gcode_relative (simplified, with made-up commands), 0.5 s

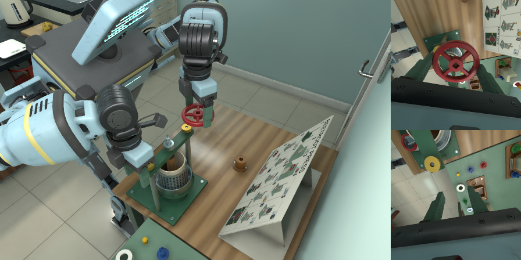R 479 -244 1051, 1 -1 -100, 100 -10 2, 48. L 501 -17 1101, 0 -1 -100, 90 -44 0, 88. Base. Camera 830 -473 1578, -43 58 -69, 82 58 -3

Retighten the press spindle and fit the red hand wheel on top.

T1 G91 G1 X-23.0 Y120.4 Z14.6 A-0.2 B0.2 C5.4 S47.5
T2 G91 G1 X-47.3 Y121.1 Z-12.1 A0.3 B-0.1 C-22.6 S78.6
